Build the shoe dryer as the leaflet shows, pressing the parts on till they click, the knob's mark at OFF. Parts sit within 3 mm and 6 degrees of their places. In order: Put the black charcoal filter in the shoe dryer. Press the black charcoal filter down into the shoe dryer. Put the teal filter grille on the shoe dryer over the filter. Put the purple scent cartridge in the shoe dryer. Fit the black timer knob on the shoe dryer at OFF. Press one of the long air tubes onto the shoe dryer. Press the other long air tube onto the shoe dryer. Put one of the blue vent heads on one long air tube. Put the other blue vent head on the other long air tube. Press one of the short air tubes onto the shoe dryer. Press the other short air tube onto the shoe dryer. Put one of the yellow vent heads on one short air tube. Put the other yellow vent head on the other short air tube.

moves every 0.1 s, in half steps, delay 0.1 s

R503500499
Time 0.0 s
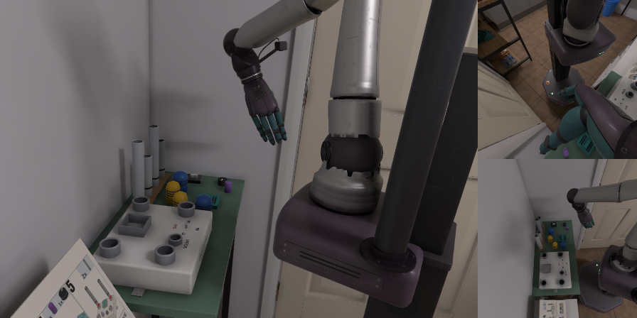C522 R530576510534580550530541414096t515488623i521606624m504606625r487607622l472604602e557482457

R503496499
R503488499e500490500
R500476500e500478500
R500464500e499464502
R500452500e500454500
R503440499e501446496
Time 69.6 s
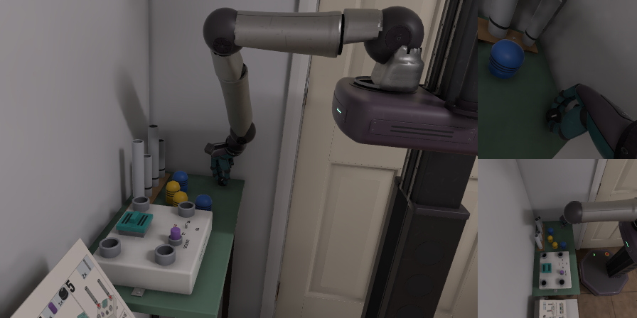C522 R496639546512599508444500583022t515527624i524564625m506566625r490540563l479539557e494516473

R506440479500510500500
R509430452500522500500r500500497l500500498
R515426426500534500500
R518424406500542500500r500501497l500500498
R519426396500548500500
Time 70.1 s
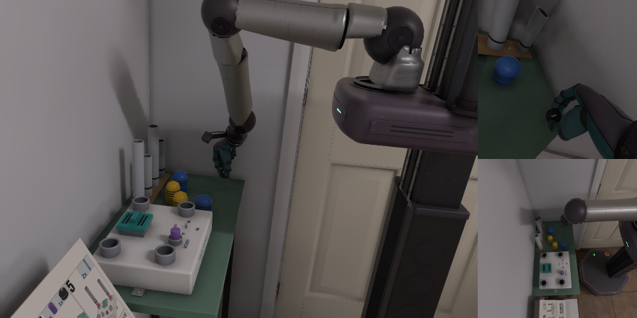C522 R498627539512599507454500589022t515527624i525564625m506566625r490540559l479540553e493505466

R515432390500550500500
R508446386500550500500r499501499l500501499
R501458383500550500500
R492472379498550499500
R485484375498550499500t502527490r500501499l500501499e554508356
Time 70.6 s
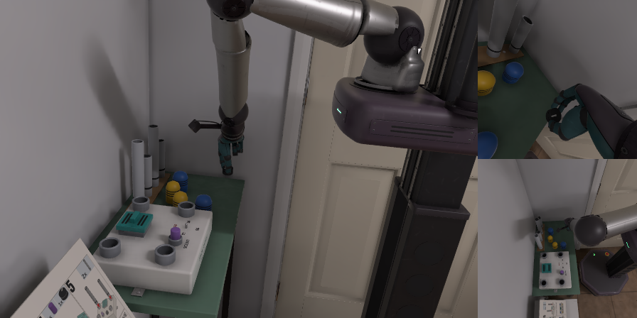C522 R500615517513599503487499599022t515527624i525564625m506566625r490542557l478541552e497495437

R480494371498550499500e557516370
R476498369500550500500
R474500371500550500500
R474500371500550500500
R475500371498550499500
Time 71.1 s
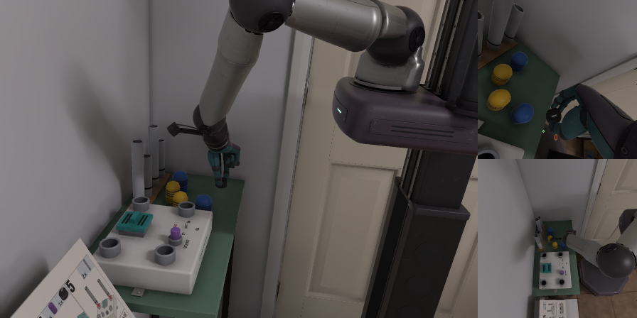C522 R495614491513599498522500598022t514528624i525564625m506566625r490542556l478542551e509498411

R475500371498550499500
R472500374498548499500
R467500377498548499500
R454502389498548499500
R434504407498548499500
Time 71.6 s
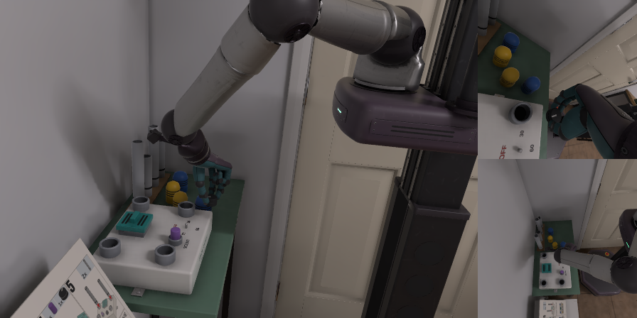C522 R490614465511599493553500585022t514528624i525564625m506566625r490542556l478542551e517500401

R429514433498542499500
R441530459498530499500
R463534480498518499500
hold
R494512498
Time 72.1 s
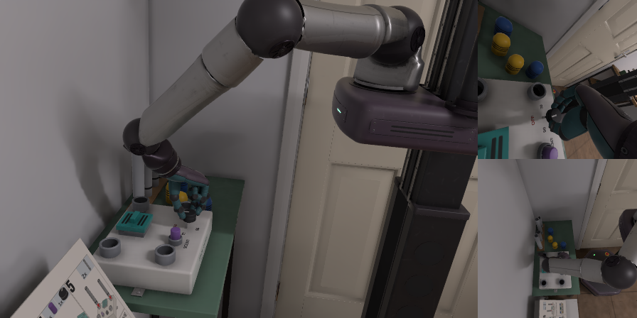C522 R479619453510599491571499570022t514528624i525564625m506566625r490542556l478542551e513506405

hold
hold
hold
hold
hold
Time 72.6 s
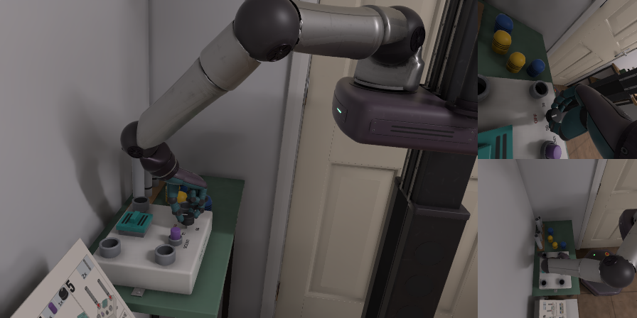C522 R478620453510599490572500570022t514528624i525564625m506566625r490542556l478542551e512508406

R501498503
R500498504
hold
hold
hold
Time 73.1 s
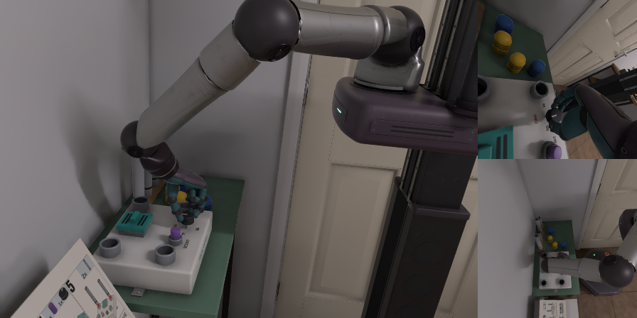C522 R478620453510599490572500570022t514528624i525564625m506566625r490542556l478542551e512508406

R500500504502504501500
R499504508501506503500
R499508508
R500512506t504527491i497484495m500487495r500501500
R501518503
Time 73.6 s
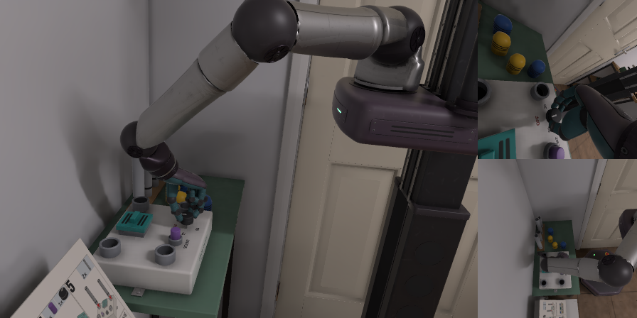C522 R477620454509599491573500568022t514528624i525564625m506566625r490542556l478542551e511508407

R502522501
hold
R502510501
hold
hold
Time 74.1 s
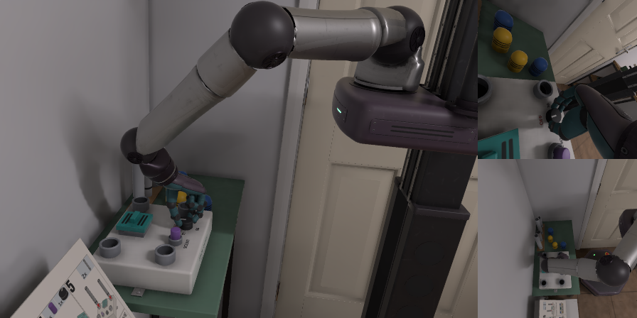C522 R477624454508599491574500568022t514527624i524564625m506565625r490543556l478542551e510511407

hold
R501508503t505537484i496480492m500483493
R501516503t505539482i496479491m500482492
R501522503t506541481i496476491m499480491
R504528501500500500500i497477491
